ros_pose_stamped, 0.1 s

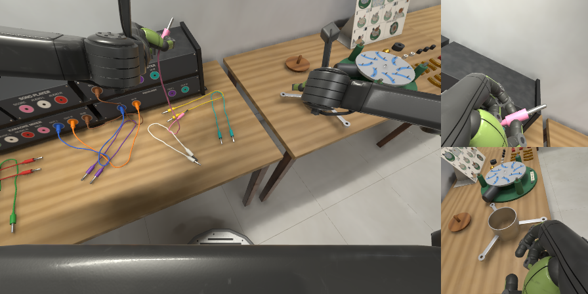R 523 -243 269, 71 23 -67, 17 -97 -17, 14, tips 17 27 106, 17 68 108, 6 44 74, -10 40 66, -22 39 59. L 547 129 392, 70 -54 -48, -61 -79 0, 0, tips 19 -36 106, 18 -56 108, 6 -45 62, -10 -43 55, -22 -42 51. Base. Head 0 58. Camera 92 0 640, 52 0 -85, 0 -100 0
right_pose: {position: {x: 0.5230, y: -0.2428, z: 0.2690}, orientation: {x: -0.912, y: -0.044, z: -0.392, w: 0.110}}
right_gripper: {position: 0.0141}
right_thumb: {thumb_x: 0.0167, thumb_y: 0.0265, thumb_z: 0.1064}
right_index: {index_x: 0.0171, index_y: 0.0677, index_z: 0.1078}
right_middle: {middle_x: 0.0060, middle_y: 0.0436, middle_z: 0.0745}
right_ring: {ring_x: -0.0099, ring_y: 0.0401, ring_z: 0.0658}
right_little: {little_x: -0.0217, little_y: 0.0393, little_z: 0.0591}
left_pose: {position: {x: 0.5471, y: 0.1290, z: 0.3916}, orientation: {x: 0.813, y: -0.277, z: 0.485, w: 0.166}}
left_gripper: {position: 0.0003}
left_thumb: {thumb_x: 0.0186, thumb_y: -0.0356, thumb_z: 0.1060}
left_index: {index_x: 0.0185, index_y: -0.0562, index_z: 0.1083}
left_middle: {middle_x: 0.0061, middle_y: -0.0455, middle_z: 0.0623}
left_ring: {ring_x: -0.0104, ring_y: -0.0428, ring_z: 0.0554}
left_little: {little_x: -0.0224, little_y: -0.0417, little_z: 0.0508}
base: {forward: 0.0000, left: 0.0000, turn_left: 0.000}
head: {pan: 0.002, tilt: 1.017}

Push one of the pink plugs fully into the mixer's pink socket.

right_pose: {position: {x: 0.5230, y: -0.2427, z: 0.2689}, orientation: {x: -0.912, y: -0.043, z: -0.392, w: 0.110}}
right_gripper: {position: 0.0143}
right_index: {index_x: 0.0170, index_y: 0.0675, index_z: 0.1077}
right_middle: {middle_x: 0.0060, middle_y: 0.0436, middle_z: 0.0744}
right_ring: {ring_x: -0.0099, ring_y: 0.0399, ring_z: 0.0656}
right_little: {little_x: -0.0215, little_y: 0.0395, little_z: 0.0583}
left_pose: {position: {x: 0.5426, y: 0.1332, z: 0.4558}, orientation: {x: 0.789, y: -0.277, z: 0.518, w: 0.181}}
left_gripper: {position: 0.0005}
left_thumb: {thumb_x: 0.0216, thumb_y: -0.0633, thumb_z: 0.0834}
left_index: {index_x: 0.0266, index_y: -0.0252, index_z: 0.0804}
left_middle: {middle_x: 0.0061, middle_y: -0.0455, middle_z: 0.0624}
left_ring: {ring_x: -0.0106, ring_y: -0.0431, ring_z: 0.0551}
left_little: {little_x: -0.0220, little_y: -0.0416, little_z: 0.0511}
base: {forward: 0.0001, left: 0.0000, turn_left: 0.000}
